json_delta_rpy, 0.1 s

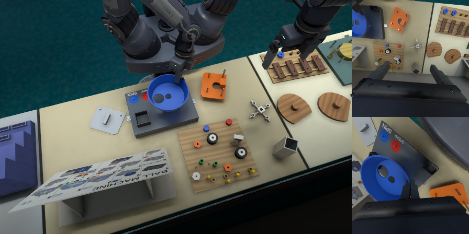R 290 -41 154, 19 -22 -96, -66 70 -29, 2. L 465 231 392, 0 0 -100, 0 100 0, 110. Base. Camera 781 -185 913, -40 11 -91, 27 96 0

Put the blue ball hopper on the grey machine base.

{"right": {"position": {"x": -1.0, "y": 2.3, "z": -4.8}, "grip": 0.00}}
